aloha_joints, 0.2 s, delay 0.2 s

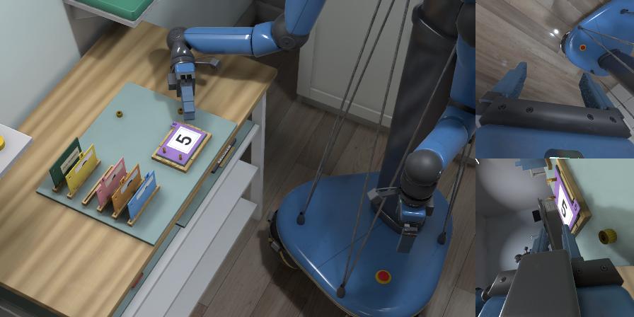R joints 52 8 70 71 -108 -20, 429 -333 67, 48 84 -24, -8 -23 -97, 28. L joints 21 -23 138 1 -114 116, 267 282 106, 3 -1 -100, -69 -72 -1, 94. Torso joints 673. Base. Camera 1164 850 1607, -38 -50 -78, -80 61 0
[0.362, -0.409, 2.413, 0.021, -1.982, 2.023, 1.00, 0.900, 0.140, 1.226, 1.235, -1.885, -0.352, 0.29, 0.673, 0.000, 0.000, 0.000]

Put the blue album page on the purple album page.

[0.363, -0.409, 2.413, 0.021, -1.982, 2.022, 1.00, 0.809, 0.067, 1.422, 1.189, -1.753, -0.498, 0.29, 0.673, 0.000, 0.000, 0.000]
